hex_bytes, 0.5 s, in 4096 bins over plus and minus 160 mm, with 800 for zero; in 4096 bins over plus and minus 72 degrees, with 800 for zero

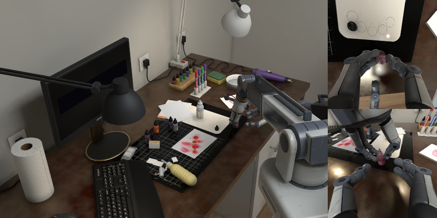R 350 1059 1514, -89 37 25, 27 0 96, 52, tips 0 -35 145, 12 34 146, -12 34 146. L 295 1069 1526, -8 97 24, 55 -16 82, 14, tips 0 16 145, 12 -14 146, -12 -17 146. Camera 1113, -2 54 84, 100 4 0

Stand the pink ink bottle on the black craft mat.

8008007FF8008008009608008008008008008008008008008048067EE800800800D8B8008F485E80074F834800724840
